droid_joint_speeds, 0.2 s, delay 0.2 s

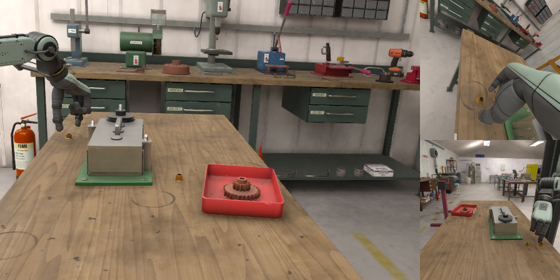R joints 24 -2 97 6 -59 -11, 536 -163 50, -1 0 -100, 97 -26 -1, 38, tips 20 12 149, 20 87 150, 8 52 90, -13 49 80. Torso joints 834. Base. Camera -639 -775 364, 95 15 -26, 17 -98 6

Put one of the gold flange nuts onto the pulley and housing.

[-0.01, 0.02, -0.02, -0.01, -0.02, -0.04, 0.84, 0.000, 0.034, 0.000, 0.001, -0.008, 0.000, 0.000, 0.000, 0.000, 0.000, 0.000, 0.000, 0.000, 0.000, 0.000, 0.00]
